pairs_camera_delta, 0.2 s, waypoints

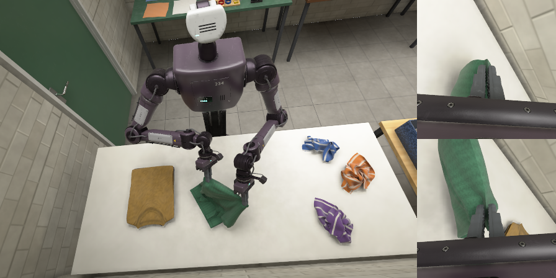R 1 198 974, 10 93 35, -61 33 -72, 6. L 170 293 911, 10 93 35, -61 33 -72, 3. Base. Camera 2014, -9 -45 -89

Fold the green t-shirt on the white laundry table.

R: position x=-12 y=+5 z=-24 rotation rx=-2.9 ry=-5.3 rz=-2.1 grip=-2 | L: position x=+0 y=-11 z=-17 rotation rx=-2.9 ry=-5.3 rz=-2.1 grip=-2 | base forward=+0 left=+0 turn_left=+0.0
